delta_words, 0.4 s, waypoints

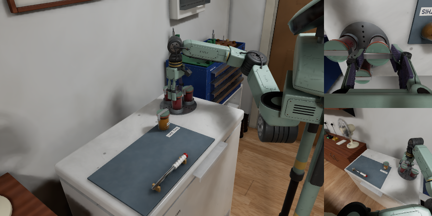R 40 556 1109, 0 100 0, -62 0 -79, 63. Base. Camera 659, -3 50 87, 100 6 0

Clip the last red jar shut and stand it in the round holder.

R down 12 tipaway 0 close 10 B500500500
